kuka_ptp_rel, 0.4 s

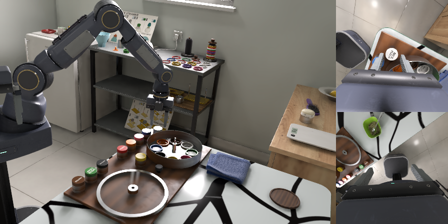R joints -27 39 21 73 -27 86 51, 443 44 328, 0 0 -100, 0 -100 0, 110. L joints 61 31 -22 86 10 45 -124, 169 665 74, 0 0 -100, 64 77 0, 47. Torso joints 494. Base. Camera 1133 45 655, -75 52 -42, 53 84 9

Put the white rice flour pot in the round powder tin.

R: PTP_REL {A1 -0.01, A2 0.04, A3 -0.01, A4 -0.05, A5 -0.01, A6 0.02, A7 0.00}
L: PTP_REL {A1 0.63, A2 1.92, A3 0.62, A4 -0.11, A5 0.59, A6 -1.78, A7 -0.29}
